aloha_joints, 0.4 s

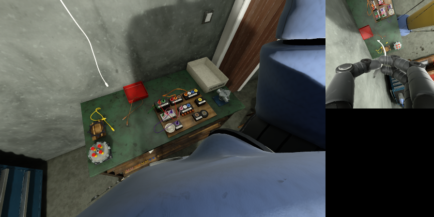R joints 149 2 -124 81 -74 62 3, 724 88 1689, 1 1 -100, -92 39 0, 0, tips 0 -8 159, 15 7 156, -15 13 161. Torso joints 942. Base. Head -24 58. Camera 120 -30 1743, 48 -21 -85, -40 -92 0
[2.597, 0.037, -2.159, 1.411, -1.283, 1.081, 0.053, 0.00, 0.000, -0.008, 0.159, 0.015, 0.007, 0.156, -0.015, 0.013, 0.161, 0.942, 0.000, 0.000, 0.000, -0.411, 1.012]

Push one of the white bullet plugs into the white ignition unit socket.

[2.598, 0.034, -2.158, 1.410, -1.283, 1.081, 0.055, 0.00, 0.000, 0.003, 0.151, 0.015, 0.007, 0.156, -0.015, -0.001, 0.154, 0.942, 0.000, 0.000, 0.000, -0.412, 1.012]
